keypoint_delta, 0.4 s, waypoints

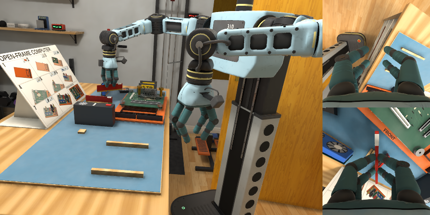R -241 296 1085, -1 100 0, 57 1 -82, 0, tips 19 -7 130, 19 9 130, -19 9 130, -19 -7 130. L 95 255 509, 0 100 0, -93 0 -38, 31, tips 19 24 131, 19 -23 131, -19 -24 131, -19 24 131. Base. Camera 396, 2 35 94, 100 -6 0

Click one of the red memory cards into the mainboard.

R547499485494500490508500509t500530479i500456461m500458462r500540463 L500500500496500498504500502t500499500i500500500m500500500r500500500 B500500500
